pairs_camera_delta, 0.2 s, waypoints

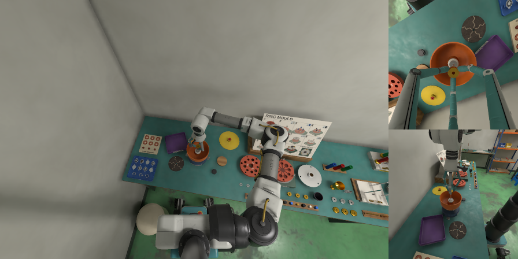R 26 113 1104, 0 48 88, -42 -79 44, 24, tips 0 -18 199, 16 10 199, -16 9 199. Base. Camera 1226, 0 -48 -88

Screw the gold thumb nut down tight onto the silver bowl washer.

position x=+0 y=+9 z=+17 rotation rx=-0.1 ry=+0.4 rz=-0.2 grip=-15 thumb thumb_x=+0 thumb_y=+13 thumb_z=-4 index index_x=-17 index_y=-9 index_z=-6 middle middle_x=+17 middle_y=-11 middle_z=-7 | base forward=+0 left=+0 turn_left=+0.0
